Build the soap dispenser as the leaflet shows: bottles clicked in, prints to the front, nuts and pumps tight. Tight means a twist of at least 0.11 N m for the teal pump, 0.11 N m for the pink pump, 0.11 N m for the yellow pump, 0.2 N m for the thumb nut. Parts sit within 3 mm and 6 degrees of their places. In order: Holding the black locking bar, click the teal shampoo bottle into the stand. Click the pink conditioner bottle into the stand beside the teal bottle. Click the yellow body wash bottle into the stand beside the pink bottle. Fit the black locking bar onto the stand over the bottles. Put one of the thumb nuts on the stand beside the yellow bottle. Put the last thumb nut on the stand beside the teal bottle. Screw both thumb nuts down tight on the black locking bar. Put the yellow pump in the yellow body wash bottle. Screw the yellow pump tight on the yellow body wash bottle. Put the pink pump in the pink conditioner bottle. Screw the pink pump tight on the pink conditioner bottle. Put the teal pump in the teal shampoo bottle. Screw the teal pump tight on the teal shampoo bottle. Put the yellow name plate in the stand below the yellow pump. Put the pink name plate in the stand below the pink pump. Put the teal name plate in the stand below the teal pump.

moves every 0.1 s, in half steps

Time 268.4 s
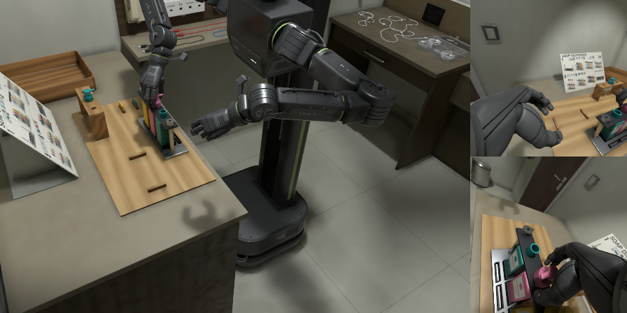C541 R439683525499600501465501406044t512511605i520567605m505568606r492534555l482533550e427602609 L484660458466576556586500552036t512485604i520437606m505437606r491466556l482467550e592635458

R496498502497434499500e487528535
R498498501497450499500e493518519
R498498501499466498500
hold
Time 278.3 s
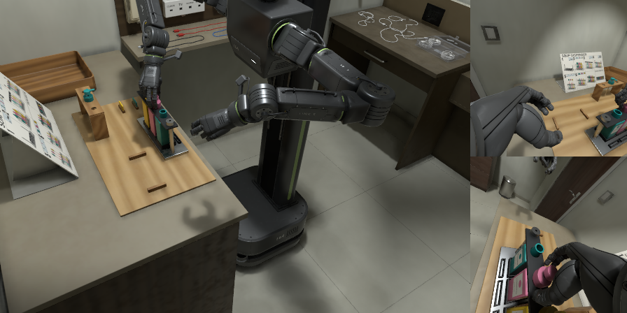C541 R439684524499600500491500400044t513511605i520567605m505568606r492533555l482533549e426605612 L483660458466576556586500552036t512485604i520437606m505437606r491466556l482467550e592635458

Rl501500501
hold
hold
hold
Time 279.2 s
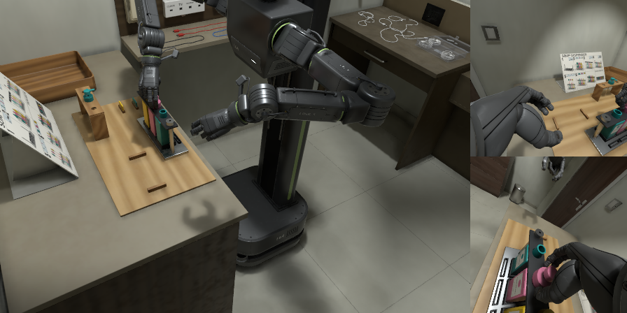C541 R439684524500600500499500400034t513515605i520562605m505562606r492533556l482533550e426606613 L484660458466576556586500552036t512485604i520437606m505437606r491466556l482467550e592635458

R501504502500504500500t500505500i500496500m500494500
R501502502500504500500t500505500i500496500m500494500
R501498502500504500500t500500499i500496500m500494499
R501498502500508500500i500495500m500499499
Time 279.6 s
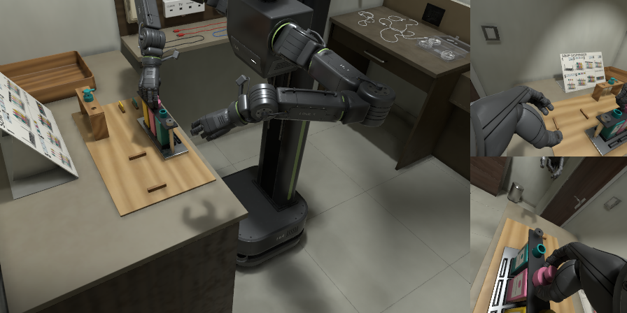C541 R439685524500600500496500400029t513517605i520558605m505558606r492533556l482533550e426606612 L484660458466576556586500552036t512485604i520437606m505437606r491466556l482467550e592635458

R502500504500526500500t501511498i500497499m500495498r500500499l500500499
R500500504500550500500t502522495i499494498m500491497r500500498l500500498
R500500504498576501500t503529491i498490496m500487495r500500497
R499498503498594501500t503526492i498489497l500500498
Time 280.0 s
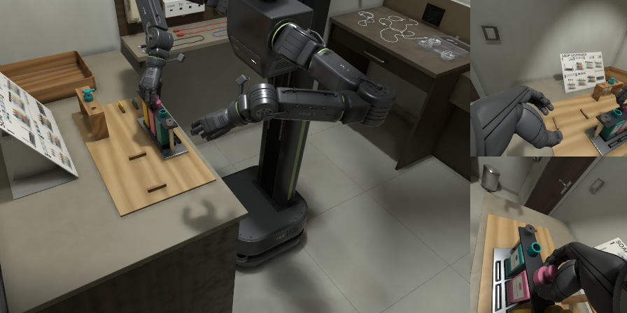C541 R439685524500600501472501404025t513520604i520558605m505558605r492533554l482533549e425609612 L484660458466576556586500552036t512485604i520437606m505437606r491466556l482467550e592635458

R500498500498608501500i498487497m500486495r500500498l501500498e500518443
R500498500498616501500r500500498e510502418
R501498502501616502500r500500498l501500498e529470396
R501498502501614502500e548440385
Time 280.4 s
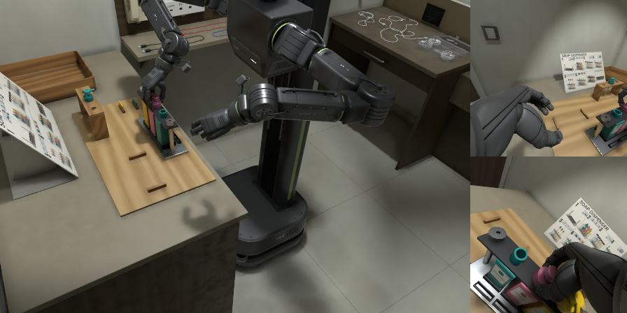C541 R438685524501600500419500441025t513519605i520557605m505557605r492533552l483533547e426610600 L483660459466576556586500552036t512485604i520437606m505437606r491466556l482467550e592635458

R501498502501614502500t503526491r500500498l500500498e574416375
R499498503501616502500e594412374
R499498503501608502500e590432391
R499496503501594502500t504526491r500501498l500501498e570464419
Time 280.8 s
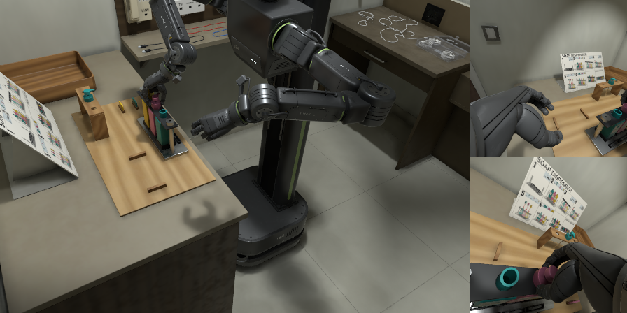C541 R439685524500600500401500511025t512519605i520557605m505557605r492533550l482533545e439596580 L484660458466576556586500552036t512485604i520437606m505437606r491466556l482467550e592635458

R499496503500572500500
R499496503500554500500
R499496503500542500500
R499496503500536500500e514504478
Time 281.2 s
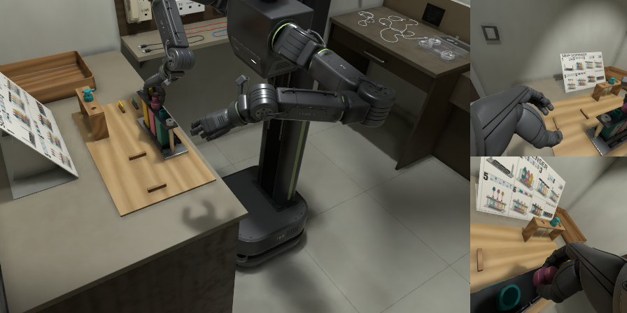C541 R438685524499600501409499542025t511519605i520557605m506557606r492534548l482534543e444596573 L483660458466576556586500552036t512485604i520437606m505437606r491466556l482467550e592635458

R499496503500534500500t506526491i498489497r500501499l500501499e520496477
R499496503500534500500e525492477
R499496503499534498500e523494478
R499496503499532498500
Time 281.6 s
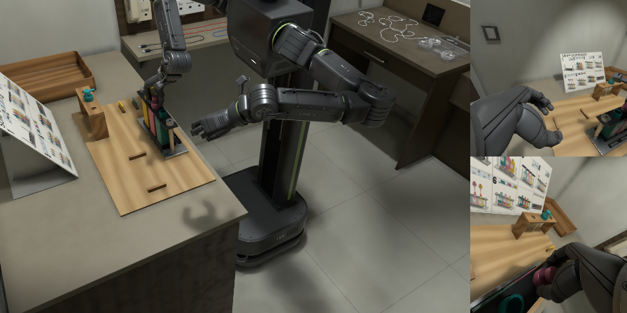C541 R438685524500600501420499559025t511519604i520557605m506557606r492535547l482535542e447596569 L484660458466576556586500552036t512485604i520437606m505437606r491466556l482467550e592635458

R499496503499524498500t507527491r499501500e516496486
hold
hold
Rt509527491r500501500
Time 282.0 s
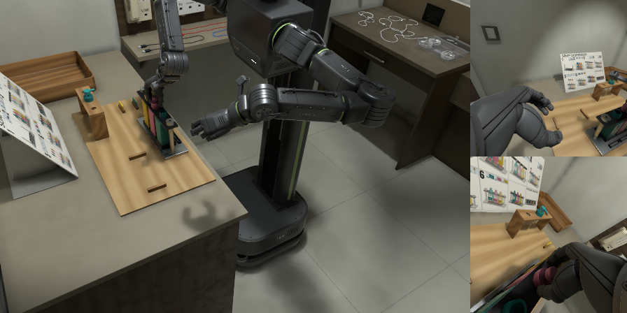C541 R438685524500600501424500565025t510519604i520556605m506557606r491536547l482535542e449595567 L484660458466576556586500552036t512485604i520437606m505437606r491466556l482467550e592635458

hold
hold
R500496504500498500500t505514497i499495499m499493498
Rt499500500i500499500m500499500
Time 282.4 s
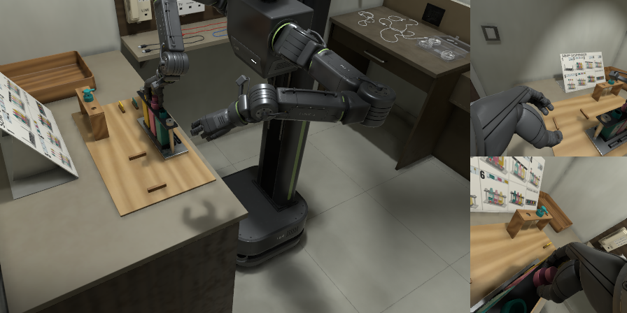C541 R438685524500600501424500565025t510519604i520556605m506557606r492536547l482535542e449595567 L484660458466576556586500552036t512485604i520437606m505437606r491466556l482467550e592635458

R500496504500498500500t500499500i500501500m500501500
R502498504500498500500t500499500i500502500m500502500
R503496501500496500500t501499500i500503500m500503500
R503496501500492500500t501499500i500503500m500503500e495504503
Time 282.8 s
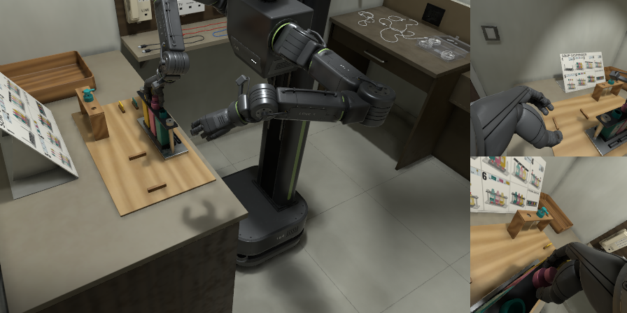C541 R438684524500600501423499563031t510516605i520559606m505560606r492536547l482535542e449595568 L483660458466576556586500552036t512485604i520437606m505437606r491466556l482467550e592635458

R503494501500476500500t502494500i500508500m500508500r500500501l500499503e484504514
R504496503500454500500i500508499m500508499r500497503e471506527
R504496503498428501500t502496500i500506500r500498506l501498505
R504498503497408499500r500499504l500499502
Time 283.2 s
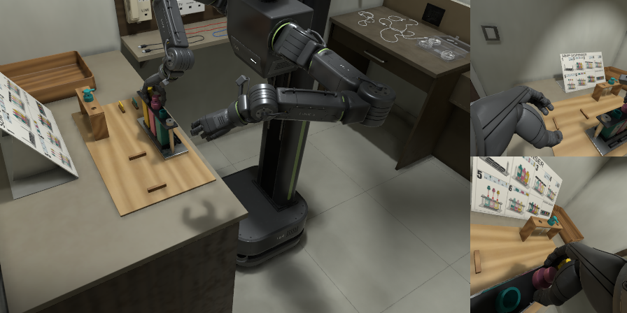C541 R439684524499600501407499538044t512511605i520567605m506568605r492534551l482534546e446595572 L483660458466576556586500552036t512485604i520437606m505437606r491466556l482467550e592635458

R504498503499396498500r500500503l501498503
R502498504500392500500r500500502l500499502e460494570
R503498505500390500500e436522590
R500498504500390500500r500500502l500500502
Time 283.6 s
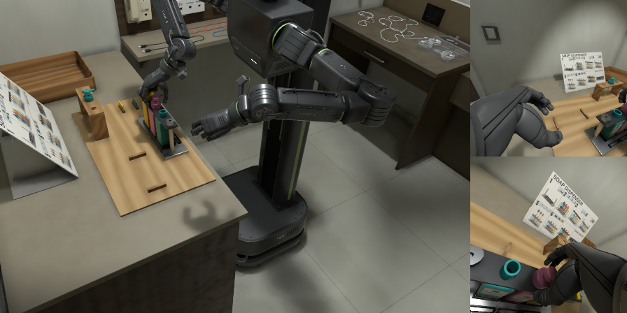C541 R439684524500600501403500474045t512511605i520567606m506568605r492534554l482532549e439593583 L484660458466576556586500552036t512485604i520437606m505437606r491466556l482467550e592635458

R500498504497390499500r500500502
R500500504497390499500e453526602
R503500505499390498500e455540603
R500500504500394500500e461544596
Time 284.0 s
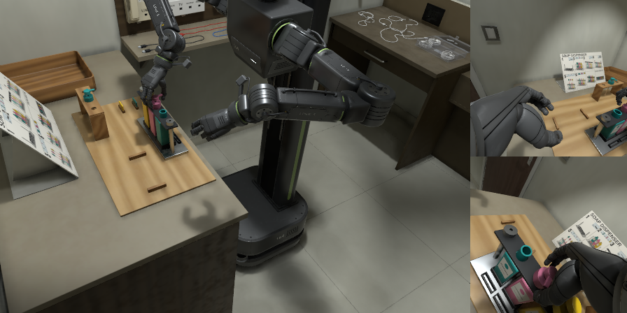C541 R439684524500600501440501420045t512510605i520567606m506568605r492534555l482532550e430598600 L484660458466576556586500552036t512485604i520437606m505437606r491466556l482467550e592635458

R497498504498406501500e471540575
R495498504497424499500e481532553
R497498504497452499500
hold
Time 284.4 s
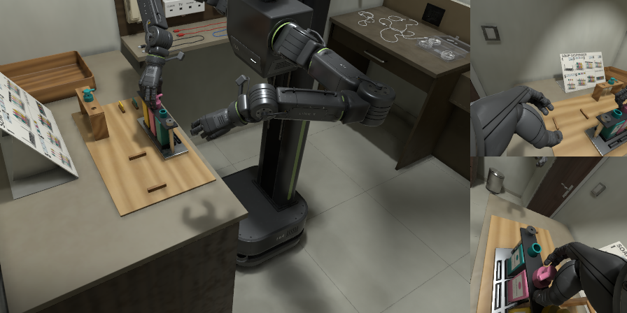C541 R439684524499600500478500402045t512510605i520567606m506568605r492534555l482532550e427603611 L483660458466576556586500552036t512485604i520437606m505437606r491466556l482467550e592635458

hold
hold
hold
R501502502500502500500t500503500i500497500m500497500
R500504500500504500500t500505500i500495500m500495500
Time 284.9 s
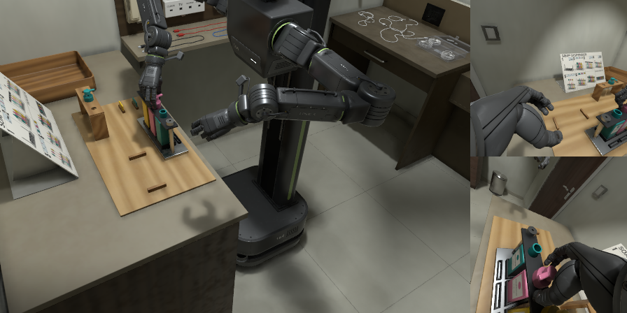C541 R439684524500600500479500402044t512511605i520567606m506568605r492534555l482532550e427604611 L484660458466576556586500552036t512485604i520437606m505437606r491466556l482467550e592635458

R499504498i500495500
R499504498500504500500t500505500i500494500m500495500
R500502500500504500500t500505500i500494500m500495500
R501500502500504500500i500494500m500495500
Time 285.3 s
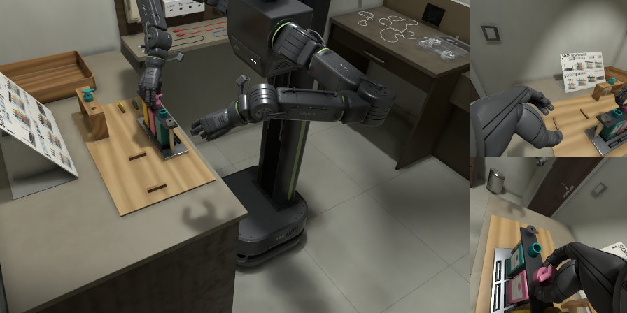C541 R438685524500600500477500403033t512516605i520561606m505562605r492534555l482532550e426605610 L484660458466576556586500552036t512485604i520437606m505437606r491466556l482467550e592635458

R502500504500504500500t500500499i500494500m500495500
R502500504500506500500i500499500m500495500
R502500504500512500500m500495500
R502500504500520500500t501506499i499495498m500498499
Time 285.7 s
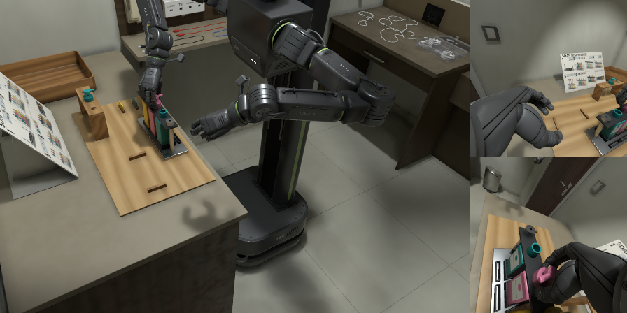C541 R438685524500600500473500404029t512516604i521558606m506557606r492534555l482532550e426605610 L483660458466576556586500552036t512485604i520437606m505437606r491466556l482467550e592635458

R500498504500528500500t502517497i498490497m500495497r500500498l500501499
R502498504498530501500t503526493i498485496m499490495l501500498
R502498504498530501500t503527492i498485496m499488495r500500497
R499498503500530500500m499487495l501500498
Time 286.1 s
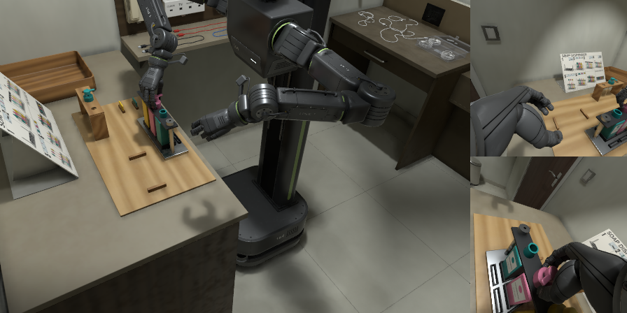C541 R439685524500600500457500410025t510519604i521556606m505557605r492534553l482533548e425607609 L484660458466576556586500552036t512485604i520437606m505437606r491466556l482467550e592635458

R499498503500530500500t507526492i497485495r500500498l501500498
R499498503500528500500r500500498
R500498504500520500500t509527491r500500498l500500498
hold
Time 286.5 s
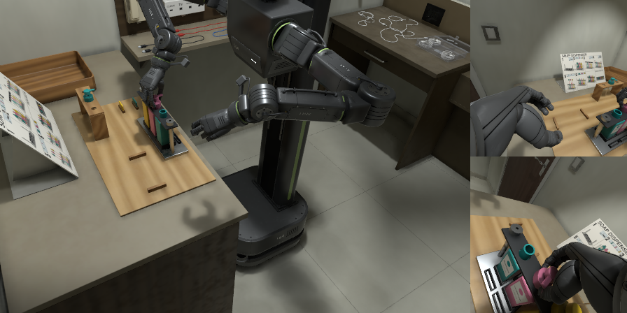C541 R438685524500600500444500417025t508519604i521555605m505557605r492534551l483533546e425608607 L484660458466576556586500552036t512485604i520437606m505437606r491466556l482467550e592635458

Rt510527491r500500498l500500498
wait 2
R499500503t506514497i498492498m500493498
Rt499500500i500499500m500499500r500500501l500500501
Rt500499500i500501500m500501500
Rt500499500i500502500m500502500
